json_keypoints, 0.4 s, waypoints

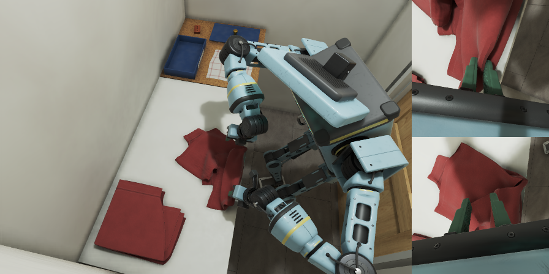R 429 -21 137, 21 -33 -92, -93 22 -29, 33. L 471 186 46, 34 -42 -84, -79 35 -50, 12. Base. Camera 652 503 1059, -10 -51 -85, -98 19 0
{"right": {"points": [404.4, 18.8, 247.5, 453.9, -26.7, 144.7, 404.8, -15.3, 129.6]}, "left": {"points": [430.4, 236.2, 146.8, 458.8, 191.8, 37.8, 483.9, 180.7, 53.5]}, "base": [0.0, 0.0, 0.000]}

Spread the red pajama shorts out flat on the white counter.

{"right": {"points": [459.6, -18.5, 247.6, 505.3, -56.1, 139.9, 453.7, -53.4, 130.0]}, "left": {"points": [430.6, 236.2, 146.7, 461.0, 191.0, 39.0, 482.0, 181.7, 52.0]}, "base": [-0.1, 0.0, 0.000]}
